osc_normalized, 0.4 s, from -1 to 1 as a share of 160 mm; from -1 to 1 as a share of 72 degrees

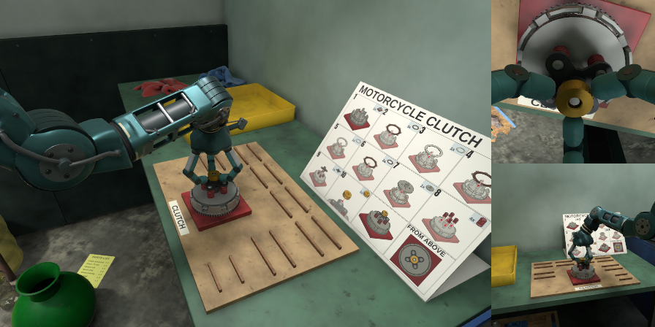R 584 -95 101, 0 0 -100, -77 -64 0, 33, tips 0 -25 136, 22 12 136, -22 12 136. Base. Camera 100 -453 546, 73 40 -56, 49 -87 1

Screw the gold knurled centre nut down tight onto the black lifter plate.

[0.001, -0.001, 0.002, -0.033, -0.037, 0.662, 0.52, 0.000, -0.007, 0.003, 0.006, 0.007, 0.001, -0.006, 0.004, 0.007, 0.000, 0.000, 0.000]
